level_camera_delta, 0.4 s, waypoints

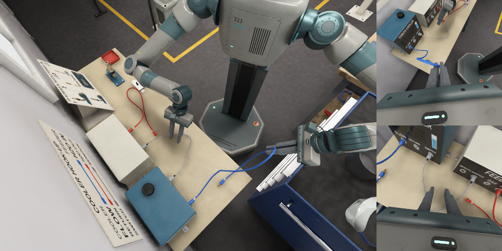R -136 923 374, -22 88 -42, -88 0 47, 35. L 260 743 241, -59 80 15, 24 0 97, 6. Base. Camera 1862, -7 90 43, 100 7 0

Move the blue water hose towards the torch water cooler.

R500500500 L555590532499489495494 B500500500
